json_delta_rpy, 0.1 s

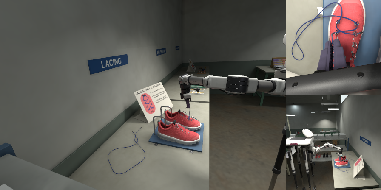R 777 -38 177, -12 -12 -99, -27 96 -8, 4. Base. Camera 659 1025 639, 40 -86 -32, -92 -39 -9

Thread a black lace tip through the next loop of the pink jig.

{"arm": {"position": {"x": 1.3, "y": 3.6, "z": -3.7}, "rotation": {"roll": -2.0, "pitch": 0.6, "yaw": 9.2}, "grip": 0.00}}
